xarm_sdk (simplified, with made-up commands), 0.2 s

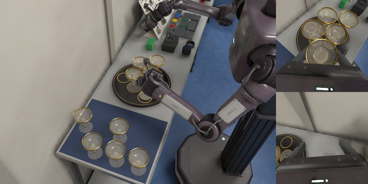R 581 -452 175, 69 5 -72, 7 -100 0, 110. L 501 -55 150, 21 -57 -79, -94 -35 0, 89. Camera 443 878 1178, 7 -64 -76, -99 -11 1
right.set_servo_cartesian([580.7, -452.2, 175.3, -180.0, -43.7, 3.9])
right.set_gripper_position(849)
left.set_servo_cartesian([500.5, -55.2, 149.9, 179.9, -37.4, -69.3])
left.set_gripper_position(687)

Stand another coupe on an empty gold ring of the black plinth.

right.set_servo_cartesian([580.8, -452.4, 175.2, -180.0, -43.7, 3.9])
left.set_servo_cartesian([501.8, -57.2, 146.1, 179.9, -37.4, -69.3])
left.set_gripper_position(611)
